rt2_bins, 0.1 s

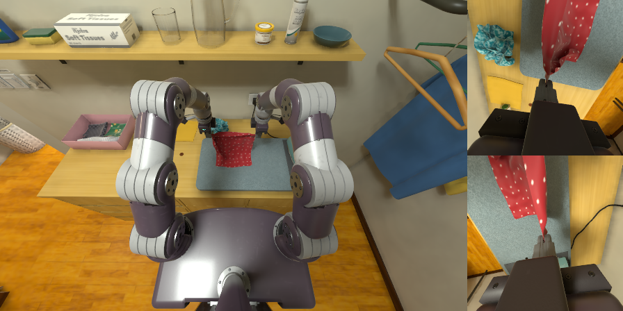R 524 -123 1071, 9 0 -100, 100 0 9, 2. L 524 127 1072, 9 -1 -100, -100 1 -9, 2. Base. Head 0 57. Camera 13 0 1679, 54 0 -84, 0 -100 0

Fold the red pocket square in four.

0 128 128 128 128 128 128 254 128 128 128 128 128 128 251 128 128 128 128 128
